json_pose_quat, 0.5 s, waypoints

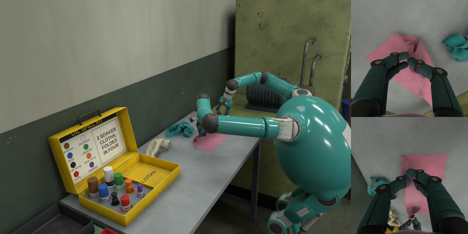R 549 -99 954, 33 2 -94, -94 1 -33, 0, tips 0 -4 146, 12 3 147, -12 4 146. L 563 149 924, 16 -10 -98, 80 -57 19, 0, tips 0 5 141, 12 -10 145, -12 -10 145. Base. Camera -196 1475 1643, 54 -76 -37, -83 -56 -6
{"right": {"position": [0.549, -0.099, 0.954], "rotation": [0.127, -0.696, 0.698, -0.113], "gripper": 0.000, "thumb": [0.000, -0.004, 0.146], "index": [0.012, 0.003, 0.147], "middle": [-0.012, 0.004, 0.146]}, "left": {"position": [0.563, 0.149, 0.924], "rotation": [0.080, 0.885, 0.457, 0.047], "gripper": 0.000, "thumb": [0.000, 0.005, 0.141], "index": [0.012, -0.010, 0.145], "middle": [-0.012, -0.010, 0.145]}, "base": [0.000, 0.000, 0.000]}

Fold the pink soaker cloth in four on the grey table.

{"right": {"position": [0.518, -0.101, 0.928], "rotation": [0.125, -0.696, 0.698, -0.112], "thumb": [0.000, 0.028, 0.123], "index": [0.012, -0.024, 0.131], "middle": [-0.012, -0.020, 0.131]}, "left": {"position": [0.543, 0.148, 0.908], "rotation": [0.078, 0.887, 0.453, 0.043], "thumb": [0.000, -0.016, 0.128], "index": [0.012, 0.010, 0.134], "middle": [-0.012, 0.012, 0.134]}, "base": [0.001, 0.000, 0.000]}
